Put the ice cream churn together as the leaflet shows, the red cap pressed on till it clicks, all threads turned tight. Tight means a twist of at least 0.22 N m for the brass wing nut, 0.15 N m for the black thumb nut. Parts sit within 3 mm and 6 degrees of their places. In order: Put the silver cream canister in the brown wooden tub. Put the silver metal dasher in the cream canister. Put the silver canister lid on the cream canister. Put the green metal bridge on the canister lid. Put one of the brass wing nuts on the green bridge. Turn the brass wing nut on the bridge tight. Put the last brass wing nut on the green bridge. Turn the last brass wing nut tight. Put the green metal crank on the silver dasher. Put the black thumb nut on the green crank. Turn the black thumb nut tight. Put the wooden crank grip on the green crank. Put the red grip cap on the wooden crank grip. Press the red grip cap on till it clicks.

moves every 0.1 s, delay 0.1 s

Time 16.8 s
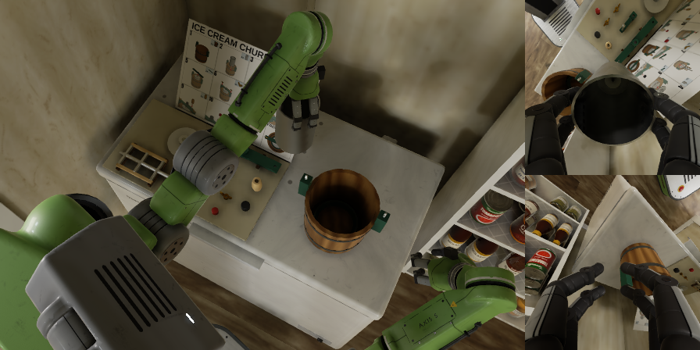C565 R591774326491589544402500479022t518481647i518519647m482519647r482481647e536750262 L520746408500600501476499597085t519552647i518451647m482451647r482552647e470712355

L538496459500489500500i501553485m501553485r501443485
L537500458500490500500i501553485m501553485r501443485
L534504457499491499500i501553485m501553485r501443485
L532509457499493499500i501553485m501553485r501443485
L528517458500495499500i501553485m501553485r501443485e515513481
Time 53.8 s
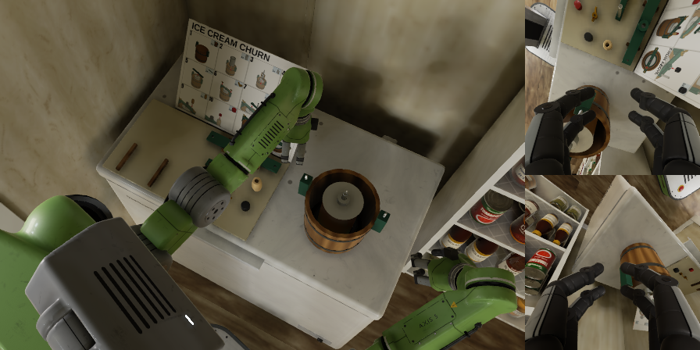C565 R591774326491589545402500479022t518481647i518519647m482519647r482481647e536750262 L515781404500600499514501599048t519532647i518468646m482468646r482532647e465734347

L462532528501512500500
L464534526500512500500
L466535525501511500500
L468538524501510500500
L469540522501509500500
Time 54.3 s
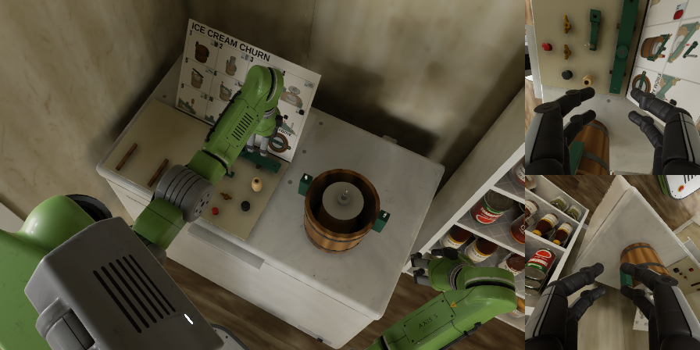C565 R591774326491589544402500479022t518481647i518519647m482519647r482481647e536750262 L496800418500600499536500593048t519532647i518468646m482468646r482532647e456741352

L472542520501508500500
L475544518501507500500
L480542514501504500500
L487536509
L493524504501500500500
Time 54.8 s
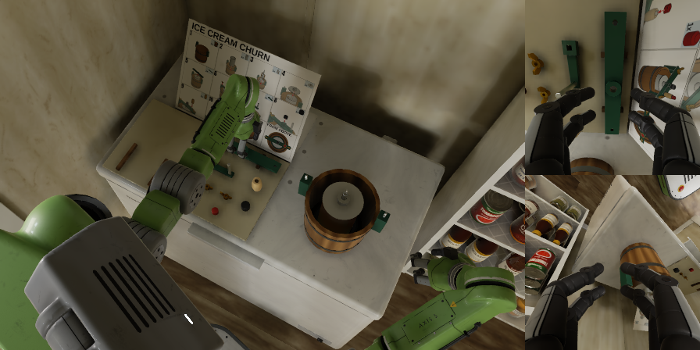C565 R591774326491589544402500479022t518481647i518519647m482519647r482481647e536750262 L483823428500600499547501589048t519532647i518468646m482468646r482532647e451748358

L498510500
hold
hold
hold
hold
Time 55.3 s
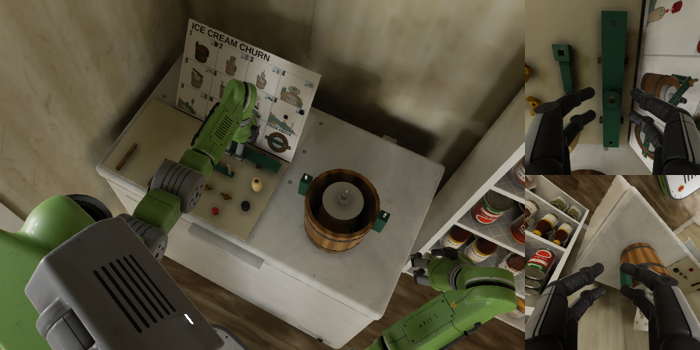C565 R591774326491589544402500479022t518481647i518519647m482519647r482481647e536750262 L482827429500600500547500588048t519532647i518468646m482468646r482532647e451750359

hold
L501499499
hold
hold
hold
L499508498
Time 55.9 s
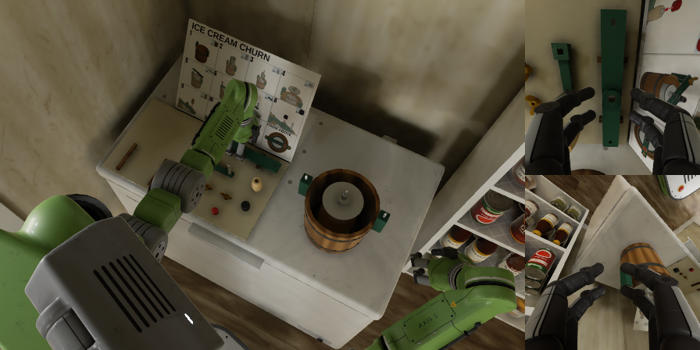C565 R591774326491589544402500479022t518481647i518519647m482519647r482481647e536750262 L482827429500600500547500589048t519532647i518468646m482468646r482532647e451750359

L498516497
L499519498
L499516499
L499509499
L499502499
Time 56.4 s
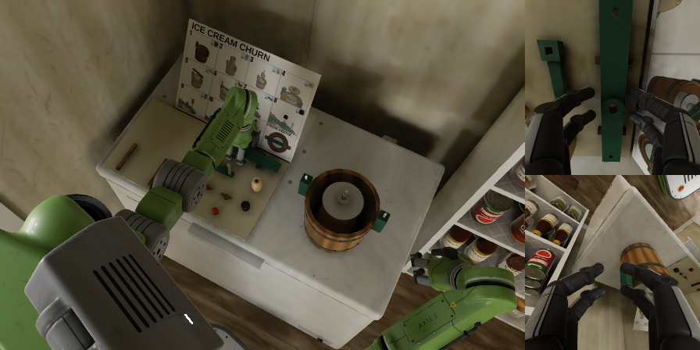C565 R591774326491589544402500479022t518481647i518519647m482519647r482481647e536750262 L482835428500600499547501589048t519532647i518468646m482468646r482532647e451751361

hold
Lt500497500i500502500m500502500r500497500
Lt500492500i500508500m500508500r500492500
Lt500488500i500512500m500512500r500488500
Lt500489500i500512500m500512500r500488500
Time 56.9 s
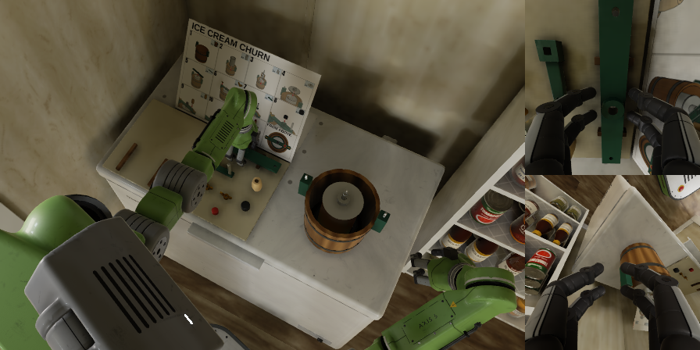C565 R591774326491589544402500479022t518481647i518519647m482519647r482481647e536750262 L482835428500600500547500589039t519527647i518472646m482472646r482528647e451751360

Lt500496499i500505499m500505499r500494499
Lt500485493i500521491m500521491r500479491
Lt500473487i500538480m500538480r500463480
Lt500468483i500543474m500543474r500457473
Li500543475
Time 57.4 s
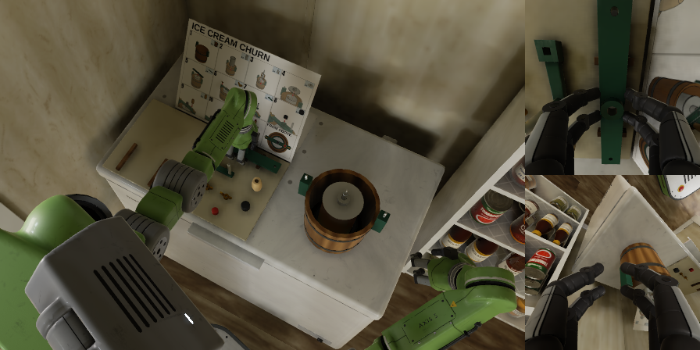C565 R591774326491589544402500479022t518481647i518519647m482519647r482481647e536750262 L482836428500600500547500589027t519521645i518478645m482478645r482521645e451751360

Lm500543475r500458475
hold
Li500543475
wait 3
L499497498
hold
hold
L500497499
hold
hold
L500484498
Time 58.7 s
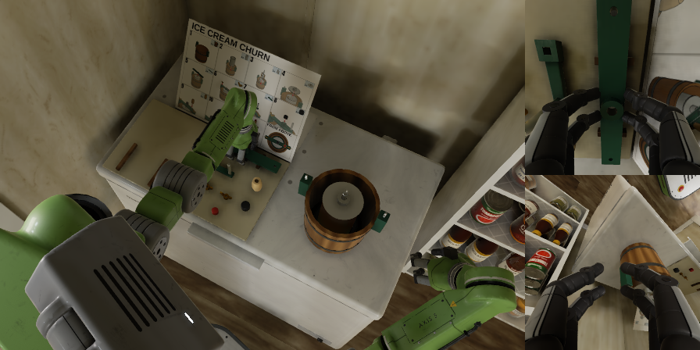C565 R591774326491589544402500479022t518481647i518519647m482519647r482481647e536750261 L482835428500600500546500589027t519521645i518478645m482478645r482521645e451752360

L503470497
L510458494
L517451489
L523449486
L527452483
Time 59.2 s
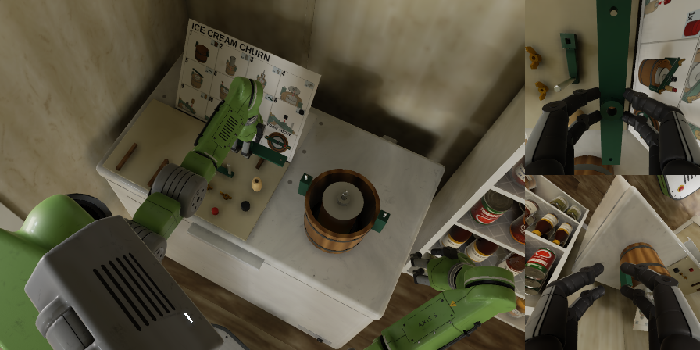C565 R591774326491589544402500479022t518481647i518519647m482519647r482481647e536750261 L487818426500600500546500589027t519521645i518478645m482478645r482521645e452749357

L529456481
L531458479
L533460477
L534461475
L534463473
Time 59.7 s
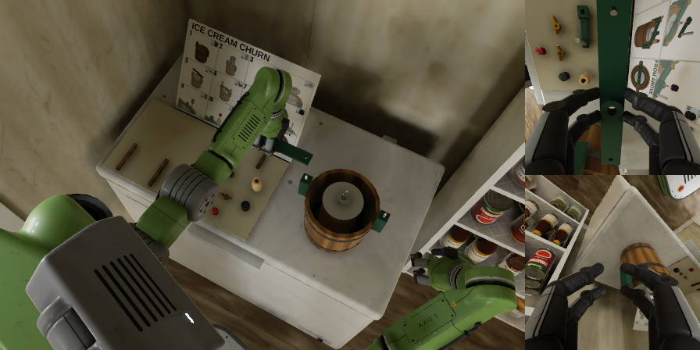C565 R591774326491589544402500479022t518481647i518519647m482519647r482481647e536750262 L504796416500600500546500589027t519521645i518478645m482478645r482521645e458742352

L534465471
L535468470
L535470469
L535473468
L535477466499501500500
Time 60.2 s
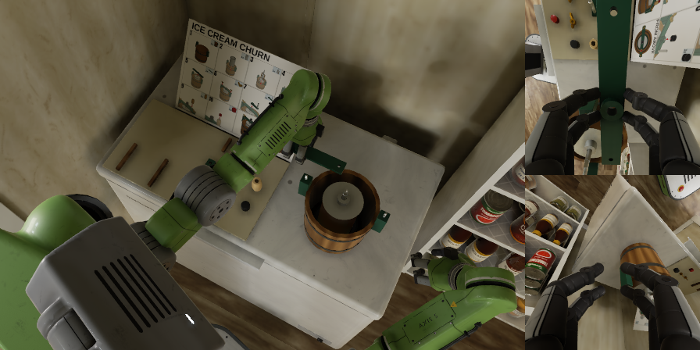C565 R591774326491589544402500479022t518481647i518519647m482519647r482481647e536750261 L523780400500600500546500589027t519521645i518478645m482478645r482521645e468733347

L536480463
L535484462
L534490460
L531496461
L524504468
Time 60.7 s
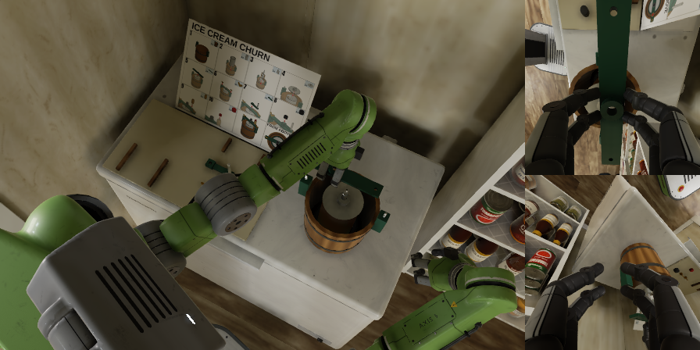C565 R591774326491589544402500479022t518481647i518519647m482519647r482481647e536750261 L543773381499600500547501588027t519521645i518478645m482478645r482521645e479728341

L516509477
L506507488
L500501496
hold
hold
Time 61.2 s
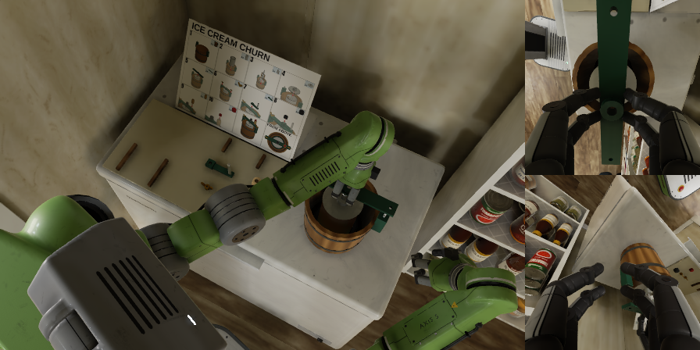C565 R591774326491589544402500479022t518481647i518519647m482519647r482481647e536750261 L549776373500600500547501588027t519521645i518478645m482478645r482521645e483730336

hold
hold
L498498500
L497499500
hold
hold
